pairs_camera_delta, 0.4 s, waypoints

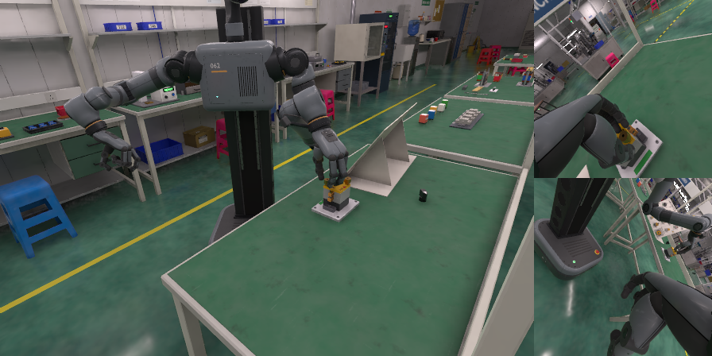R -496 -27 986, -8 97 23, 99 6 11, 36, tips 17 10 114, 27 82 115, 6 44 74, -13 40 67. L 167 2 814, 4 89 46, -51 -37 78, 30, tips 17 -24 123, 26 -70 125, 6 -70 125, -13 -40 67. Base. Camera 1163, -5 -89 -46

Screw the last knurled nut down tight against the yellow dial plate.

R: position x=+0 y=+0 z=+0 rotation rx=+0.3 ry=+0.2 rz=-0.4 grip=-1 thumb thumb_x=+0 thumb_y=+1 thumb_z=-1 index index_x=+0 index_y=+0 index_z=+0 middle middle_x=+0 middle_y=+0 middle_z=-1 ring ring_x=+0 ring_y=+0 ring_z=+0 | L: position x=+1 y=+1 z=+0 rotation rx=+0.1 ry=+0.1 rz=+0.0 grip=-11 thumb thumb_x=+0 thumb_y=-4 thumb_z=+0 index index_x=+0 index_y=+7 index_z=-1 middle middle_x=+0 middle_y=+7 middle_z=+0 ring ring_x=+0 ring_y=+0 ring_z=+0 | base forward=+0 left=+0 turn_left=+0.0
